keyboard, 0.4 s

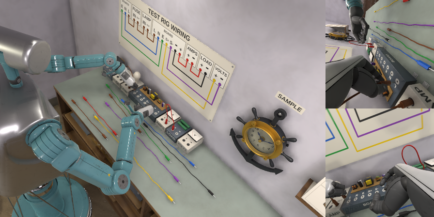R 23 1009 941, -25 50 83, 96 0 29, 13, tips 18 27 107, 17 67 107, 6 43 74. L -29 1038 1109, 42 83 37, -66 0 75, 0, tips 15 -35 124, 16 -56 125, 6 -44 63. Base. Camera 1136, 10 73 67, 99 -13 0

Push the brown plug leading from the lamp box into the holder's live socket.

L> d1 f3 k1 l1 x1
